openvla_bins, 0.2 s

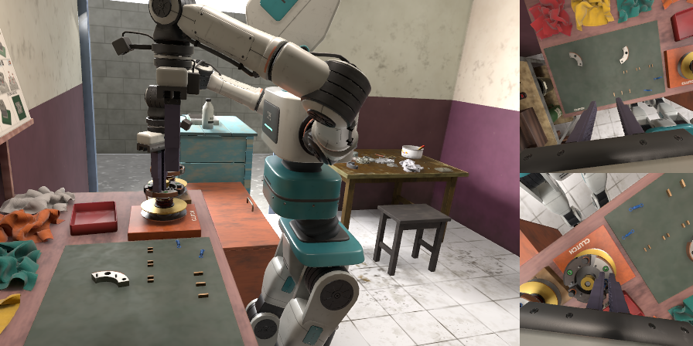R -292 41 1127, -7 95 29, -45 23 -86, 10. L -159 -23 708, -7 96 29, -19 -29 94, 44. Base. Camera 1368, 7 -96 -29

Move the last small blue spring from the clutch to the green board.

129 126 128 132 126 135 0 128 128 128 128 128 128 89 128 128 128
